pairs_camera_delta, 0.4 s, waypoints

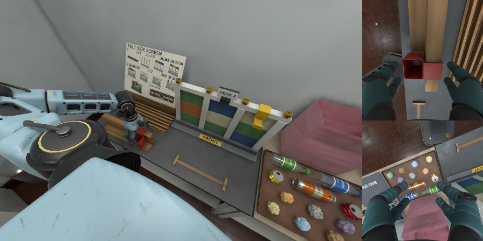R 456 152 269, 0 61 79, -68 -58 45, 55, tips 19 -36 131, 19 35 131, -19 36 131, -19 -36 131. L -219 67 667, 0 62 79, 42 -71 56, 93, tips 19 55 132, 19 -54 132, -19 -54 131, -19 54 132. Base. Head 39 52. Camera 666, 0 -62 -79

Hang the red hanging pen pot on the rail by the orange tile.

R: position x=+0 y=+0 z=+0 grip=+1 thumb thumb_x=+0 thumb_y=+0 thumb_z=+0 index index_x=+0 index_y=+0 index_z=+0 middle middle_x=+0 middle_y=+0 middle_z=+0 ring ring_x=+0 ring_y=+0 ring_z=+0 | L: position x=+0 y=+11 z=+13 rotation rx=+0.1 ry=+0.0 rz=+0.0 grip=-11 thumb thumb_x=+0 thumb_y=-8 thumb_z=+0 index index_x=+0 index_y=+6 index_z=+0 middle middle_x=+0 middle_y=+6 middle_z=+0 ring ring_x=+0 ring_y=-6 ring_z=+0 | base forward=+0 left=+0 turn_left=+0.0
